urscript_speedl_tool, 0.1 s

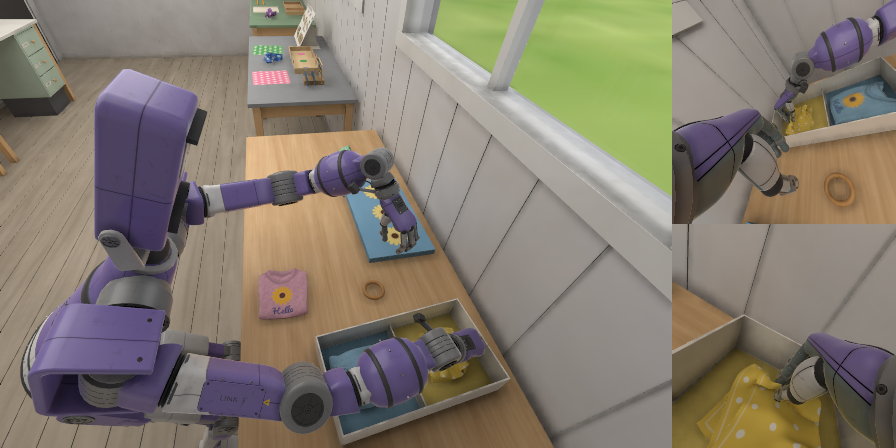R 352 810 370, 11 97 20, 94 -16 29, 0, tips 14 37 126, 21 53 126, 4 52 127, -13 47 122. L 176 628 574, 0 100 0, -67 0 74, 36, tips 15 -21 124, 21 -73 125, 4 -72 125, -12 -73 121. Base. Camera 841, 3 70 71, 100 -4 0

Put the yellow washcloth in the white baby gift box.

speedl(in_tool([0.001, 0.001, 0.007, -0.16, 0.17, -0.06]), a=5) # right
rq_move(255) # right
set_thumb([0.000, 0.000, 0.000]) # right
set_index([0.000, 0.000, 0.000]) # right
set_middle([0.000, 0.000, 0.000]) # right
set_ring([0.000, 0.000, 0.000]) # right
speedl(in_tool([0.000, 0.000, 0.000, 0.00, 0.00, 0.00]), a=5) # left
rq_move(158) # left
set_thumb([0.000, 0.000, 0.000]) # left
set_index([0.000, 0.000, 0.000]) # left
set_middle([0.000, 0.000, 0.000]) # left
set_ring([0.000, 0.000, 0.000]) # left
set_base([0.000, 0.000, 0.00])
